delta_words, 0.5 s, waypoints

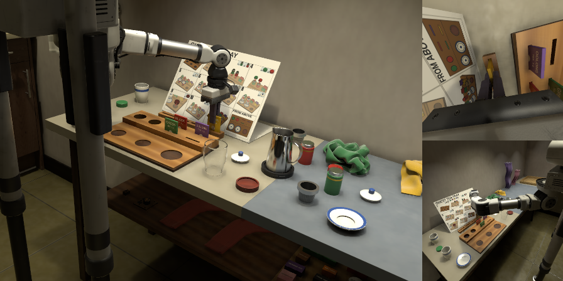R 49 547 1362, 0 100 0, -59 0 -81, 5. Base. Camera 611, 3 42 91, 100 -7 0

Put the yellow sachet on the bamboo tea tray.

R left 32 up 74 near 53 close 5
